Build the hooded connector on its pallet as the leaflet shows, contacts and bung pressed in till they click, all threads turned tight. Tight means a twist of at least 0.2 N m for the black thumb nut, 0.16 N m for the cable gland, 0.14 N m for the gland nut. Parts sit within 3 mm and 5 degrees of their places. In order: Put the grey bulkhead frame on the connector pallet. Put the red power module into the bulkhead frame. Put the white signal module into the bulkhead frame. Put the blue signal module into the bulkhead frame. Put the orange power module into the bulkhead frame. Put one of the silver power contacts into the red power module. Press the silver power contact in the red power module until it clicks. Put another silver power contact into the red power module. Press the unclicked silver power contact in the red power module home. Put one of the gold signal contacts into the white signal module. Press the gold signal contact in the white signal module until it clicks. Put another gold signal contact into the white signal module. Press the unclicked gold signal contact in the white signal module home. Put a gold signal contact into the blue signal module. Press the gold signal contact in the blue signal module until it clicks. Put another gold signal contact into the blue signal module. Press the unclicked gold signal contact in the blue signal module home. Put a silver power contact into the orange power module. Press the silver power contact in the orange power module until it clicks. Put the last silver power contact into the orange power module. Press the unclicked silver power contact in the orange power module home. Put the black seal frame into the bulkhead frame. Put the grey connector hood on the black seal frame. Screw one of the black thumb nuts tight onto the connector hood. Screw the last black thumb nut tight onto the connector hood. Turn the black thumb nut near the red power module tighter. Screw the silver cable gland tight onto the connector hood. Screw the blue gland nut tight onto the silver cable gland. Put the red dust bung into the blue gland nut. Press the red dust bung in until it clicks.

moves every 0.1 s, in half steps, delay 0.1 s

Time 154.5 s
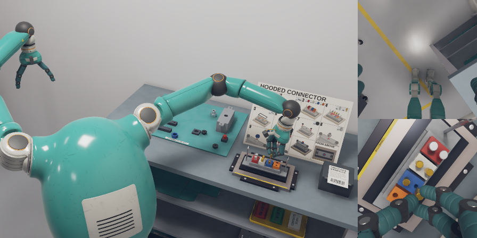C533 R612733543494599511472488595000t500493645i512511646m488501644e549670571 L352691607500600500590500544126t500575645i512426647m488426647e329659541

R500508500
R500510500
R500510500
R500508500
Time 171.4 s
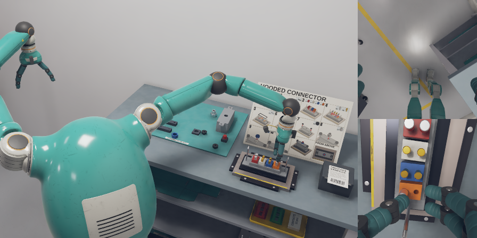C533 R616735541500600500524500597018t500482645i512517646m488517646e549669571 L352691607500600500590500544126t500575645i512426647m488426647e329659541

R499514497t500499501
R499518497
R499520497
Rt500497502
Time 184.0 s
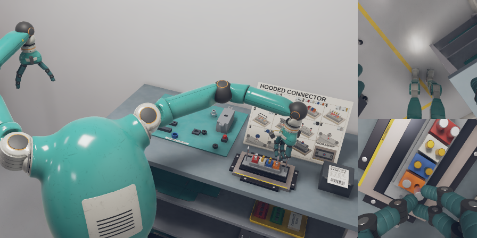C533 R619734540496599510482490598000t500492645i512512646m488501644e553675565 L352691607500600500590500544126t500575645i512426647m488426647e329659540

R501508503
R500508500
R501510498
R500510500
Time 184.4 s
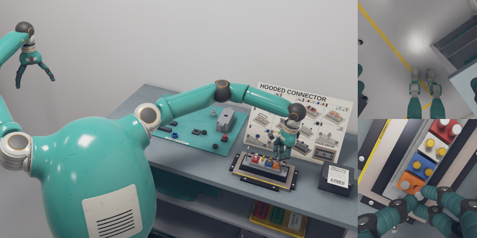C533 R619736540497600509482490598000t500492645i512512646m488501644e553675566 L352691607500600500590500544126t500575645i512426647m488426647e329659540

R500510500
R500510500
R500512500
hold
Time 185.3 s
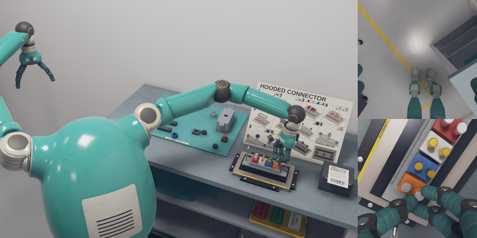C533 R619738540497600509482490598000t500491645i512512646m488501644e553675566 L352691607500600500590500544126t500575645i512426647m488426647e329659540

R500498500498500499500t500497500i500503500m500503500
R499488502494500498500t500496500i500503500m500504500
R498478504491500496500t500493500i500506500m500510501
R495472511489500495500t500494500i500504500m500511502
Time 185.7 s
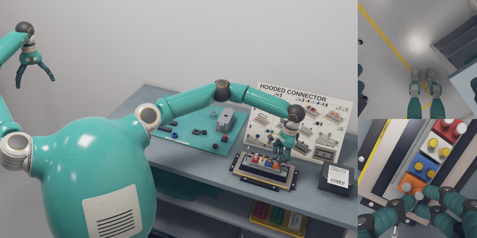C533 R619736540498600507481493598005t500488645i512516647m488504644e552673568 L352691607500600500590500544126t500575645i512426647m488426647e329659540

R491476520489500495500i500501500m500510502
R487488525i500499500m500507502
R488500523
R494508515t500499501
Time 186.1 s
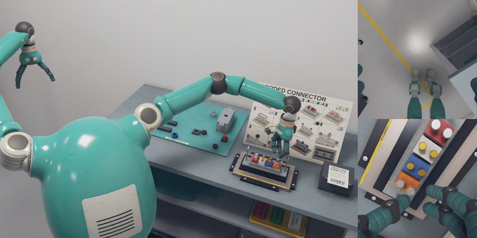C533 R617732543500600501481499598017t500483645i512518647m488515646e549669572 L352691607500600500590500544126t500575645i512426647m488426647e329659540

R498512504
R500512500m500501500
R500514500
R501514498
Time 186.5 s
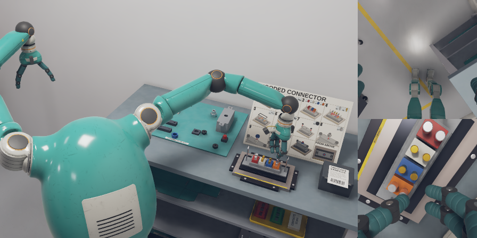C533 R616734545500600501481499598019t500482646i512518647m488517646e548668573 L352691607500600500590500544126t500575645i512426647m488426647e329659540

R501516498t500499500
R502518496
R502520496
Rt500496502
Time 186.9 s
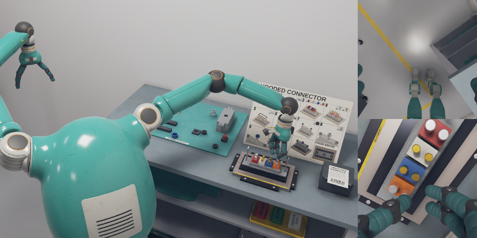C533 R616735544501600500481500598016t500485644i512518647m488517646e548668573 L351691607500600500590500544126t500575645i512426647m488426647e329659540

R500516500t500495502
hold
Rt500494503
R501510498t500494503
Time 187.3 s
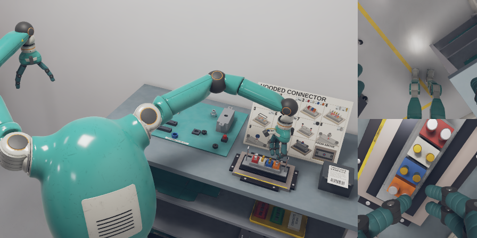C533 R616736544501600500481500598016t500484644i512518647m488517646e548668573 L351691607500600500590500544126t500575645i512426647m488426647e329659540

R501500498t500493503
R497488501499498502500t500488503i500504500m500504500
R486480518500488500500t500478501i500512500m500513500
R470472539502476501500t500482499i500517500m500517500
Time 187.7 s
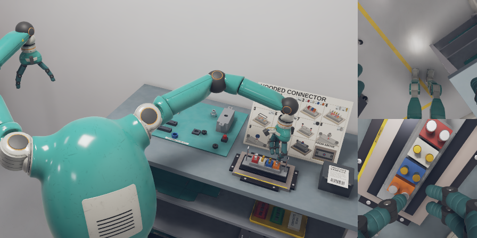C533 R615734546500600500478500597032t500472647i512521647m488521647e547666574 L352691607500600500590500544126t500575645i512426647m488426647e329659540

R454468563502464501500t500491498e452462547
R441466581500454500500e434456559
R432468593500448500500t500501500e423450558
R428472597500444500500t500501500
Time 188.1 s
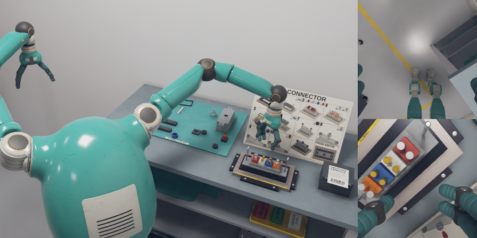C533 R605728560501600500452500588054t500463645i512534647m488534647e538660582 L352691607500600500590500544126t500575645i512426647m488426647e329659540

R428476597500442500500
R426482601499442502500
R426488601499442502500
R426494601500442500500
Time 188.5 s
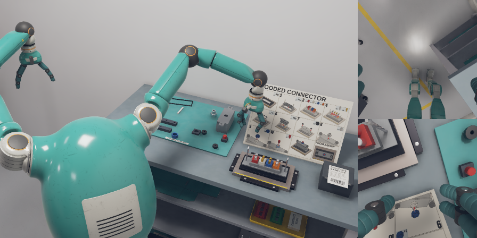C533 R589724581500600500420500560054t500464645i512535647m488535647e520650592 L352691607500600500590500544126t500575645i512426647m488426647e329659540

R424496600502442501500
R424498600501442503500
R425498603501442503500e439480506
R426500601500442500500e444484504
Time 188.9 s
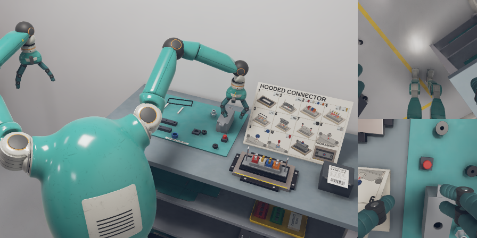C533 R571723606500600500401500515054t500464645i512535647m488535647e501643597 L352691607500600500590500544126t500575645i512426647m488426647e329659540

R426498601500442500500
R426498601502442501500
R426498601502442501500
R426500601502442501500
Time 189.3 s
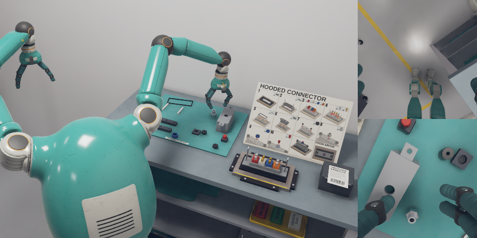C533 R555723628500600500404500471054t500464645i512535647m488535647e490642599 L352691607500600500590500544126t500575645i512426647m488426647e329659541

R426502601500444500500
R426504601500442500500
R426510601502442501500e487520516
R427518599502444501500e491528520
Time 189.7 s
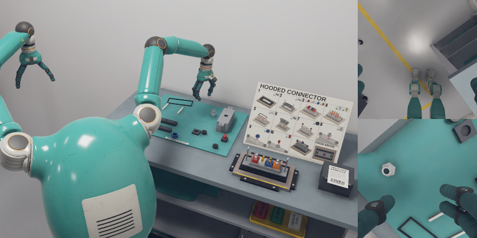C533 R541724647500600499422500438054t500464645i512535647m488535647e485645602 L352691607500600500590500544126t500575645i512426647m488426647e329659541

R430526596502444501500
R431536595502446501500e482566536
R436542588502450501500e477584543
R443546578502456501500e479590539 Le498502499
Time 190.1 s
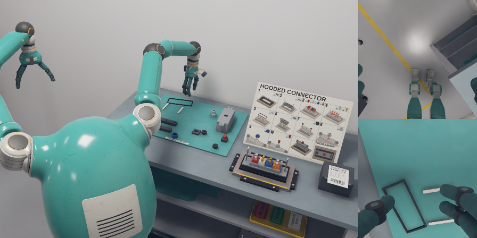C533 R524732670500600499457499410054t500464645i512535647m488535647e482660610 L352691607500600500590500544126t500575645i512426647m488426647e329659541

R455540564502464501500e491580527
R466540549502472501500e499572522
R477528534502482501500e504548511
R484524522500488500500e506536507
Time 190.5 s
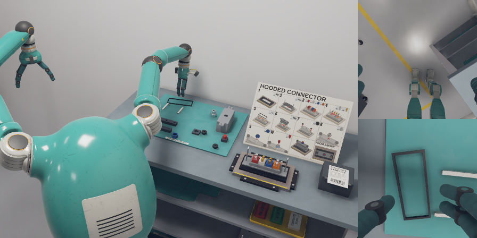C533 R517740680500600500477500403054t500464645i512535647m488535647e481673615 L352690607500600501590500544126t500575645i512426647m488426647e329658540

R491508511502494501500
hold
hold
hold
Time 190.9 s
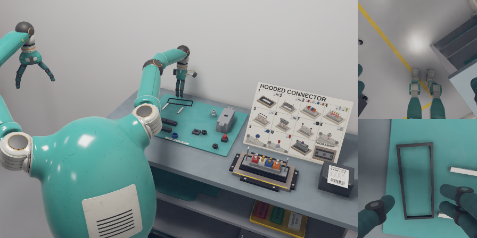C533 R515742682500600500480500402054t500464645i512535647m488535647e481677616 L352691607500600500590500544126t500575645i512426647m488426647e329658540

R499516502
R499532502e493528506
R499546502
R499548502
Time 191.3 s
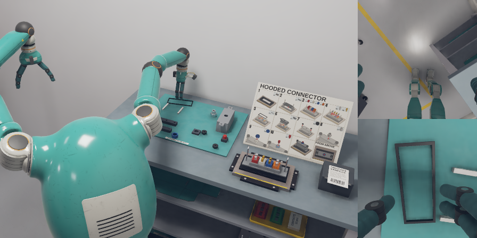C533 R515748682500600500480500402054t500464645i512535647m488535647e481682617 L352691607500600500590500544126t500575645i512426647m488426647e329658540

R497540501
R500528500
R500514500
R500504500
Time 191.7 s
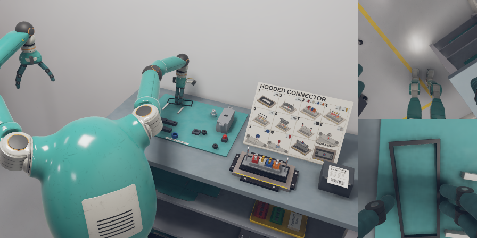C533 R515754682500600500480500402054t500464645i512535647m488535647e480685617 L352691607500600500590500544126t500575645i512426647m488426647e329658540

hold
Rt500505500i500495500m500495500
hold
Rt500505500i500495500m500495500
Rt500505500i500499500m500501500
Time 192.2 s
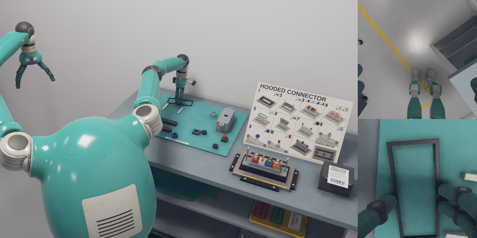C533 R515754682500600500480500402048t500467646i512532647m488532647e480685617 L352691607500600500590500544126t500575645i512426647m488426647e329658540

Rt500505500m500501500
Rt500505500
Rt500505500
Rt500505500
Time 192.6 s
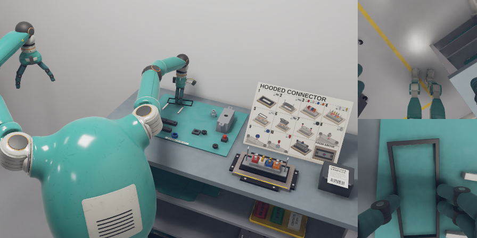C533 R515754682500600500480500402044t500471646i512532647m488532647e480685617 L352691607500600500590500544126t500575645i512426647m488426647e329658540

Rt500505500
Rt500501500i500499500m500499500
Rt500505498i500496499m500496499
Rt500509497i500492499m500493499
Rt500512496i500491498m500492498
Rm500493499
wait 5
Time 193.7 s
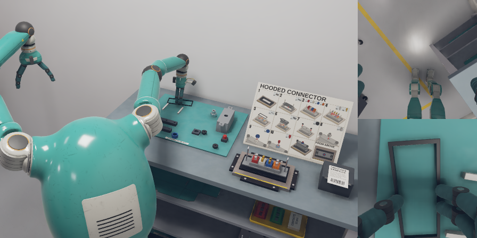C533 R515754682500600500480500402039t500474645i512530646m488530646e480685617 L352691607500600500590500544126t500575645i512426647m488426647e329658540

hold
R500498500
R500492500
R500484500
R501480498
R500478500
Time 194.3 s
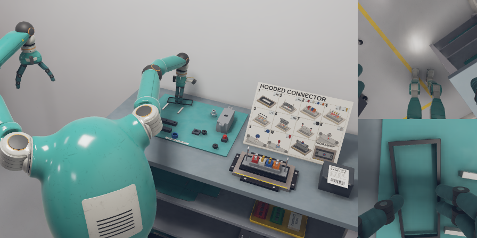C533 R515752682500600500480500402039t500475645i512530646m488531646e480684617 L352691607500600500590500544126t500575645i512426647m488426647e329658540

R500478500
hold
R500496500
hold
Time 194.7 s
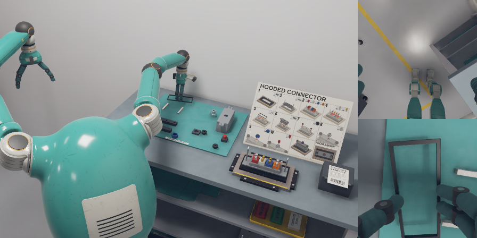C533 R515748682500600500480500402039t500475645i512530646m488531646e480682617 L352691607500600500590500544126t500575645i512426647m488426647e329658540

hold
R500482500
R500462500
R500438500
R501420498
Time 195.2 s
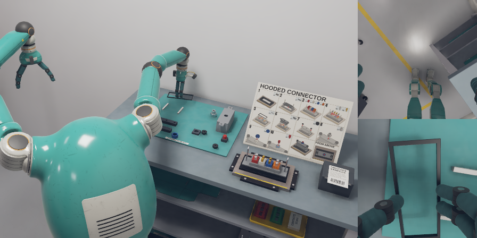C533 R515743682500600500480500402039t500475645i512530646m488531646e481680616 L352691607500600500590500544126t500575645i512426647m488426647e329658540

R502406494
R508404486
R525428461500502500500
R544460432498504499500
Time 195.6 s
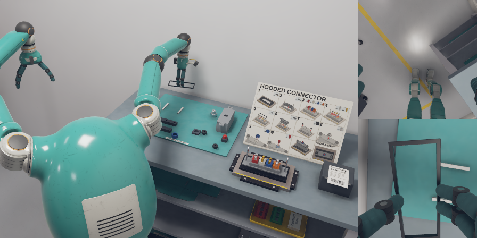C533 R518722678500600501480501402039t500475645i512530646m488531646e481668613 L352691607500600500590500544126t500575645i512426647m488426647e329658540

R556484415498504499500
R558496410500504500500
R561502409499504502500e488456477
R561502409497504501500
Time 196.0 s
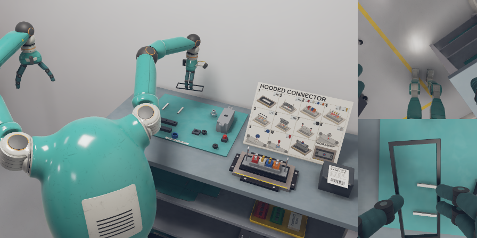C533 R530720660499600501477501403039t500475645i512530646m488531646e475657609 L352691607500600500590500544126t500575645i512426647m488426647e329658540

R561502409498504499500
R559504408498504499500
R558500410498504499500
R559500412498504499500
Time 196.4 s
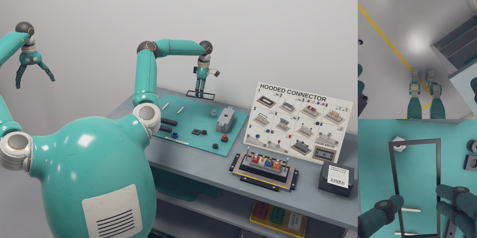C533 R543720640499600500474500404039t500475645i512530646m488531646e478651606 L352691607500600500590500544126t500575645i512426647m488426647e329658540

R560500410498504499500
R561502409498504499500
R561502409500504500500
R558500410500504500500
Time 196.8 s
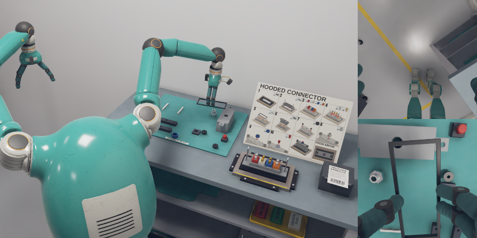C533 R554720623500600500471500404039t500475645i512530646m488531646e483648604 L352691607500600500590500544126t500575645i512426647m488426647e329658540

R558500410498506499500
R558502410
R560502410497504501500
R560500410499504502500
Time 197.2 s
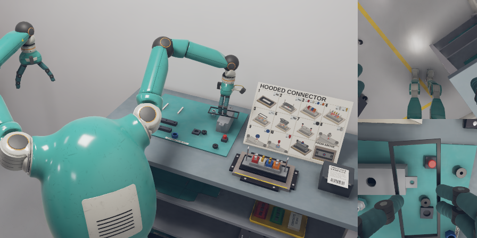C533 R567720603500600500468500405039t500475645i512530646m488531646e493645601 L352691607500600500590500544126t500575645i512426647m488426647e329658540

R560500410500504500500
R560502410500504500500
R560502410498504499500
R560500410498504499500
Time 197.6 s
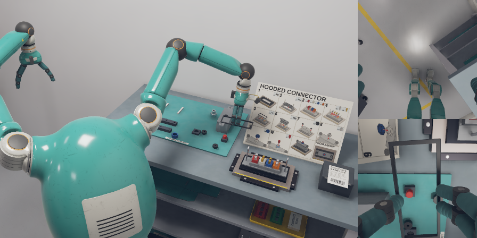C533 R580720583499600500465500406039t500475645i512530646m488531646e507644596 L352691607500600500590500544126t500575645i512426647m488426647e329658540

R558500410500506500500e569526477
R558502410e569534477
R560502410498504499500
R560502410498504499500e576540465
